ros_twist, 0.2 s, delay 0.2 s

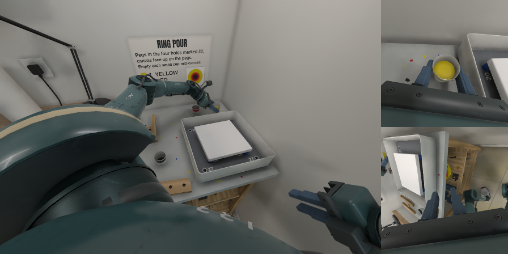R 351 -41 156, 25 54 -80, -12 -81 -58, 26. L 637 424 64, 57 -54 -62, -68 -73 1, 46. Base. Head 47 42. Camera 87 61 491, 51 54 -67, 73 -68 0

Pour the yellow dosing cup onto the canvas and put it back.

right_twist: {linear: {x: 0.000, y: 0.000, z: 0.000}, angular: {x: 0.00, y: 0.00, z: 0.00}}
right_gripper: {position: 0.026}
left_twist: {linear: {x: -0.133, y: -0.111, z: 0.067}, angular: {x: 0.12, y: 0.08, z: -0.48}}
left_gripper: {position: 0.043}
cmd_vel: {linear: {x: 0.000, y: 0.000}, angular: {z: 0.00}}
head: {pan: 0.00, tilt: 0.00}
